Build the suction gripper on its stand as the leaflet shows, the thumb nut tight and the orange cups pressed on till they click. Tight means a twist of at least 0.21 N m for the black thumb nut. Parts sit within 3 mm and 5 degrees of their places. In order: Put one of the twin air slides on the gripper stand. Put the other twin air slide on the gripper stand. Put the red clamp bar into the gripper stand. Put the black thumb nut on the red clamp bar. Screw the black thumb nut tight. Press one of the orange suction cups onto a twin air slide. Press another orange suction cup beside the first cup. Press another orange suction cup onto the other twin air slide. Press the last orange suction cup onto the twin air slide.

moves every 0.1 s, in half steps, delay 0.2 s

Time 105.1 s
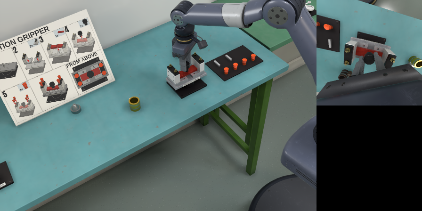C547 R507733513500600500445500416030e576646472

R503498501500610500500
R503498501500610500500
R503498501500610500500
R503498501500608500500
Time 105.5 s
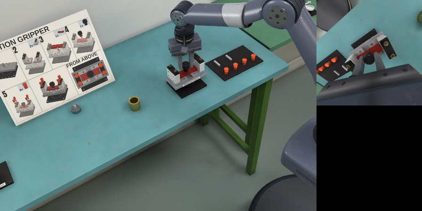C547 R507733513500600500401500484030e576646472

R503498501500610500500
R503498501500610500500
R503498501500610500500
R503498501500608500500
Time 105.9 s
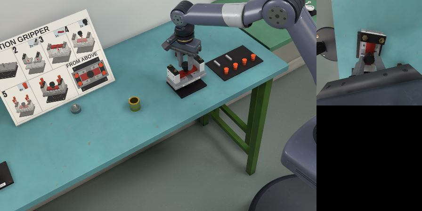C547 R507734513500600500421500562030e576646472

R503498501500604500500
R503498501500592500500
R503498501500570500500
R503498501500540500500
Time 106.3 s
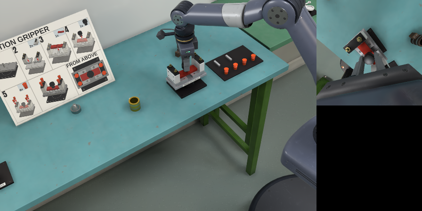C547 R507734513500600500492500600030e576646472

hold
R503498501500502500500
hold
hold
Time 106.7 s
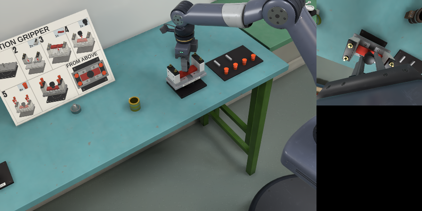C547 R507734513500600500525500597030e576646472

R503498501500500500510
R503498501500500500508
hold
hold
R503498498500492500500
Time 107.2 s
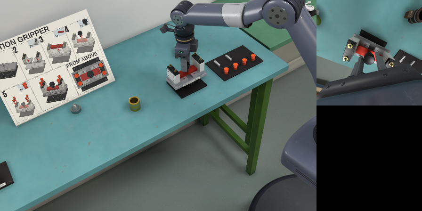C547 R507734513500600500526500597038e576646472

R503498498500454500500
R502498499500412500500
R502498499500394500500
R502498499500392500500
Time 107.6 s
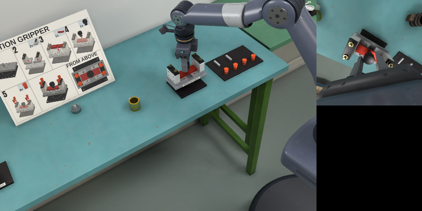C547 R507734513500600500511500599038e576646472

R503498501498392501500
R503498501498392501500
R503498501501392502500
R503498498501392502500
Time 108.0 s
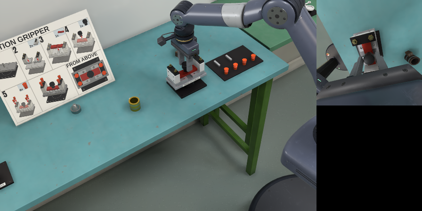C547 R507733513500600500435500576038e576647472

R503498498500392500500
R502498499500390500500
R502498499500392500500
R503498501500390500500
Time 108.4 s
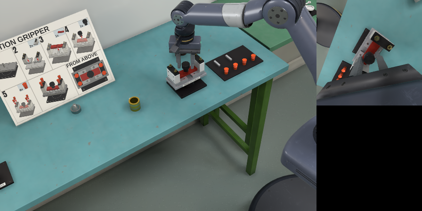C547 R507734513500600500400500503038e576646472

R503498501500392500500
R503498501500392500500
R502498499500390500500
R503498498501392502500
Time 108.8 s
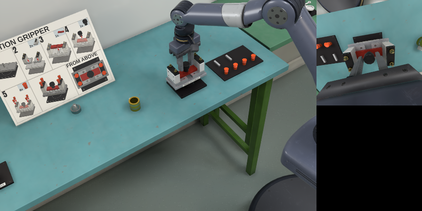C547 R507733513500600500430500429038e576647472

R503498498501392502500
R503498501500392500500
R503498501500390500500
R502498499500392500500
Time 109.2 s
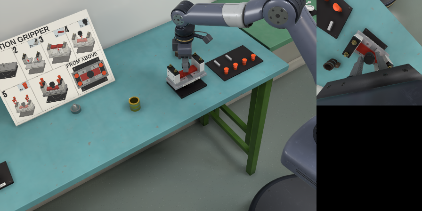C547 R507733513500600500516500401038e576646472

R502498499500394500500
R502500499500392500500
R503498501501390502500
R503498501501392502500
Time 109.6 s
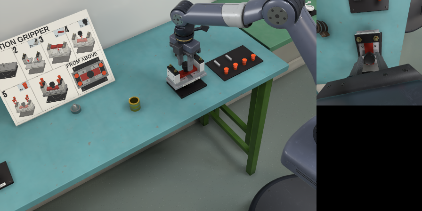C547 R507733513500600500577500436038e576647472

R504498500500390500500
R503498498500396500500
R502498499501408502500
R502498499501428502500
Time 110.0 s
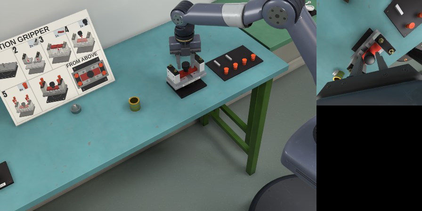C547 R507734513500600500599500515038e576647472

R503498501500460500500
R503498501500486500500
hold
R503498498500500500462
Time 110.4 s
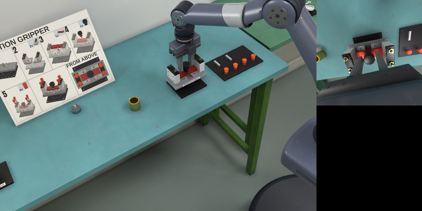C547 R507733513500600500578500563038e576646472

hold
R502498499
hold
R503498501500508500500
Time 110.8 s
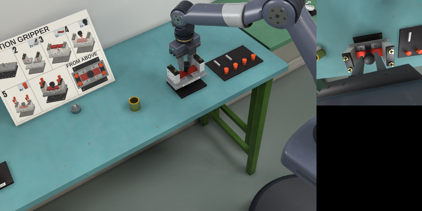C547 R507734513500600500577500564031e576646472

R503498501500548500500
R503498501500588500500
R503498501500604500500
R503498501500608500500
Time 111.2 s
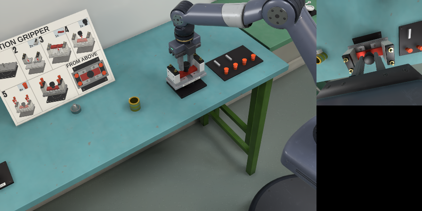C547 R507734513500600500590500543030e576647472

R503498501500610500500
R503498501500608500500
R503498501500610500500
R503498501500608500500
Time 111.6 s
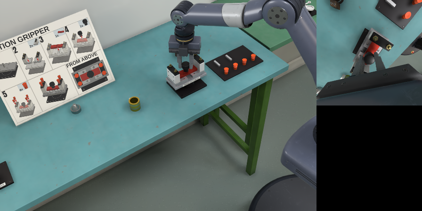C547 R507734513500600500596500473030e576646472

R503498501500608500500
R503498501500610500500
R503498501500608500500
R503498501500610500500
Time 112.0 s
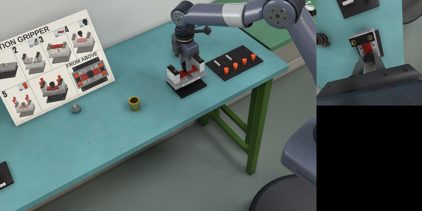C547 R507734513500600500544500410030e576646472

R503498501500608500500
R503498501500608500500
R503498501498608501500
R503498501498610501500
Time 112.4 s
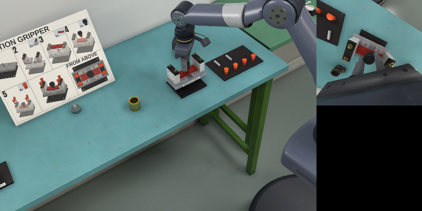C547 R507734513500600501464501407030e576646472

R503498501500608500500
R503498501500608500500
R503498501500610500500
R503498501500608500500
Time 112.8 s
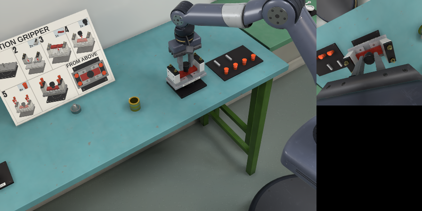C547 R507734513500600500404500473030e576647472

R503498501500608500500
R503498501500610500500
R503498501500610500500
R503498501500610500500
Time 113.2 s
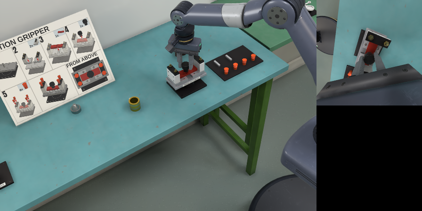C547 R507734513500600500410500544030e576647472

R503498501500608500500
R503498501500606500500
R503498501500590500500
R503498501500570500500
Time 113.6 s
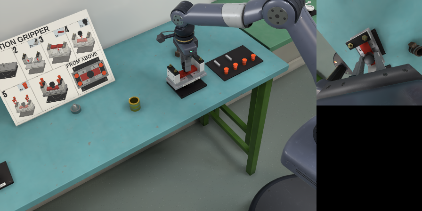C547 R507734513500600500472500596030e576646472

R503498501500540500500
R503498501500514500500
hold
hold
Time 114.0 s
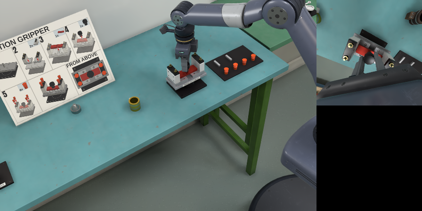C547 R507734513500600500525500597030e576646472

R503498501500498500510
R503498501500498500508
hold
hold
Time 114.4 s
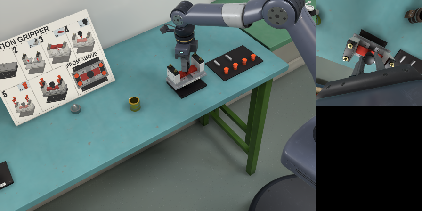C547 R507734513500600500526500597034e576647472

R502498499500492500500
R502498499500454500500
R503498498500414500500
R503498498500394500500
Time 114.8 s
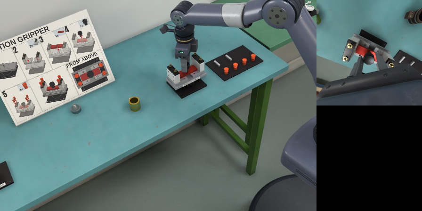C547 R507734513500600500523500597038e576647472

R502498499500392500500
R503498501498390501500
R503498501498390501500
R503498501501392502500
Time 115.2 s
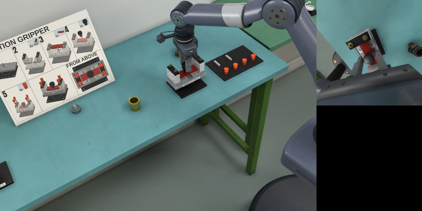C547 R507734513501600500443500582038e576647472

R502498499501392502500
R503498498500392500500
R502498499500392500500
R502498499500392500500
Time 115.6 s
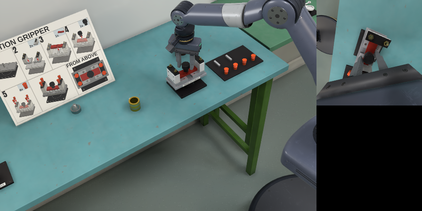C547 R507734513500600500403500523038e576646472

R503498501500392500500
R503498501500390500500
R504498500500392500500
R503498498500392500500
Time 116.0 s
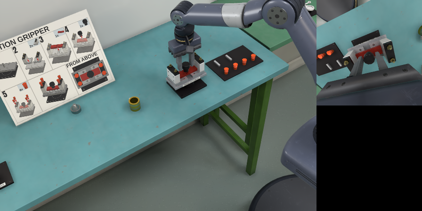C547 R507734513500600500417500444038e576647472

R502498499501392502500
R502498499501392502500
R503498501500392500500
R503498501500390500500
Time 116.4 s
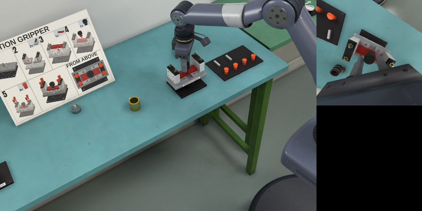C547 R507734513500600500495500400038e576646472

R502500499500392500500
R503498498500390500500
R502498499500390500500
R503498501501392502500
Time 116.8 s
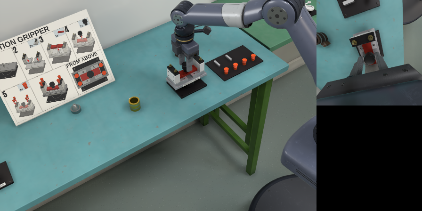C547 R507734513500600500562500422038e576647472

R503498501501392502500
R504498500500390500500
R502498499500394500500
R502498499501410502500
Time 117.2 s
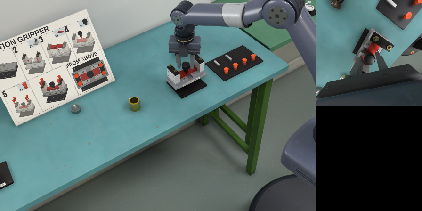C547 R507734513500600500600500494038e576647472

R502498499501430502500
R503498501500460500500
R503498501500486500500
hold
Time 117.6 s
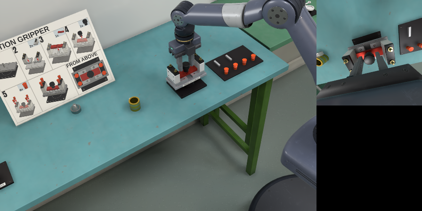C547 R507734513500600500581500559038e576646472

R503498498500500500462
hold
hold
hold
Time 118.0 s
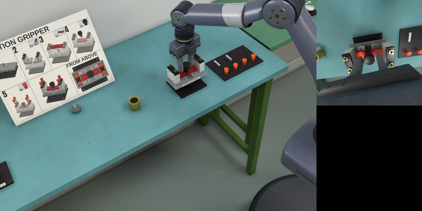C547 R507734513500600500577500564038e576647472

R503498501500508500500
R503498501500546500500
R503498501500588500500
R503498501500606500500
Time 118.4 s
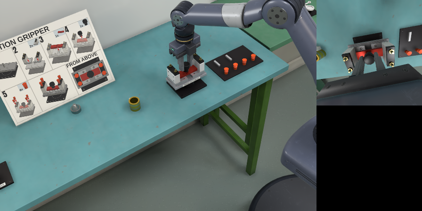C547 R507734513500600500581500558030e576647472

R503498501500608500500
R503498501500608500500
R503498501500610500500
R503498501500608500500
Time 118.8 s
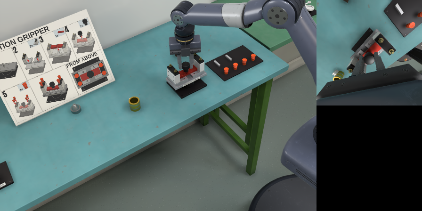C547 R507734513500600500600500493030e576647472

R503498501500608500500
R503498501500610500500
R503498501500608500500
R503498501500608500500
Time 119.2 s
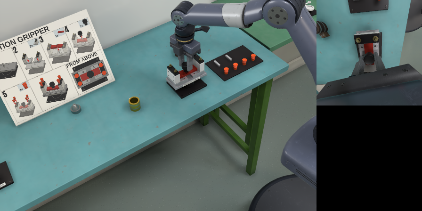C547 R507734513500600500562500421030e576646472

R503498501500608500500
R503498501500608500500
R503498501498610501500
R503498501498608501500
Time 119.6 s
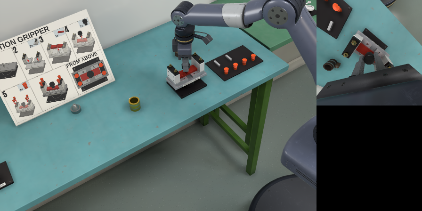C547 R507734513500600501485501401030e576646472

R503498501498608501500
R503498501498610501500
R503498501500610500500
R503498501500608500500
